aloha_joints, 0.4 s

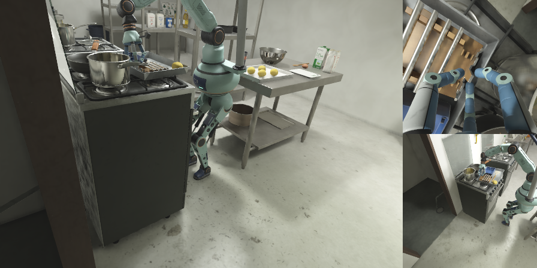R joints -6 33 74 22 65 -11, 563 143 986, -3 35 -94, 99 12 1, 23, tips 0 -20 146, 17 10 147, -17 10 147. Torso joints 247. Base. Camera 1078 1317 1314, -56 -67 -49, -80 60 10
[-0.096, 0.576, 1.298, 0.378, 1.137, -0.190, 0.17, 0.000, -0.020, 0.146, 0.017, 0.010, 0.147, -0.017, 0.010, 0.147, 0.247, 0.000, 0.000, 0.000]

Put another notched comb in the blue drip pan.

[-0.096, 0.575, 1.299, 0.378, 1.136, -0.189, 0.08, 0.000, -0.016, 0.147, 0.011, 0.006, 0.147, -0.012, 0.007, 0.147, 0.247, 0.000, 0.000, 0.000]
